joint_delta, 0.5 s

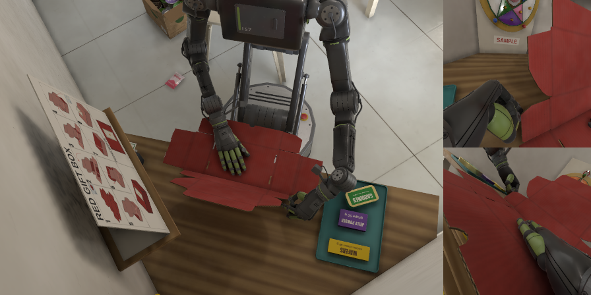R joints -2 13 -28 107 17 -36 -4, 435 -22 788, 33 27 -90, 77 48 43, 29, tips 56 104 74, 27 143 96, 4 153 102, -18 144 98, -40 122 86. L joints 34 20 -4 63 70 -66 -5, 604 195 873, -6 -74 -68, -99 12 -5, 0, tips 21 -44 80, 17 -47 124, 6 -44 75, -10 -40 66, -22 -39 60. Torso joints 450. Base. Camera 1025 225 2315, -37 -19 -91, -25 96 -9

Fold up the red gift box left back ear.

R513498496482510457506485t500500500i499499502m500489511r501486513l500499501 L463524500598490415683500t500500500i500499500m500500500r500500500l500500500 B500500500
